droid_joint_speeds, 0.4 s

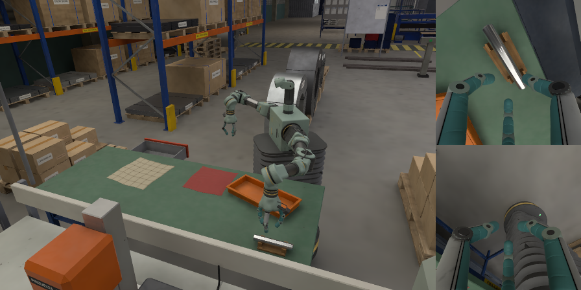R joints 103 60 -87 132 -116 119 39, 354 -264 941, 0 0 -100, -99 11 0, 38, tips 0 -27 146, 23 13 147, -23 13 147. L joints 120 78 -108 45 -137 120 -16, 354 768 951, 4 8 -100, 50 86 9, 55, tips 0 36 147, 31 -18 147, -31 -18 147. Torso joints 264. Base. Camera 658 1736 1814, -9 -90 -43, -99 12 -3

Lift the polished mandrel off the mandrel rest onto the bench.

[0.00, 0.00, 0.00, 0.00, 0.00, 0.00, 0.00, 0.74, 0.000, 0.000, 0.000, 0.000, 0.000, 0.000, 0.000, 0.000, 0.000, -0.21, 0.10, 0.06, -0.03, 0.19, -0.27, 0.05, 0.61, 0.000, 0.000, 0.000, 0.000, 0.000, 0.000, 0.000, 0.000, 0.000, 0.000, 0.000, 0.000, 0.000]
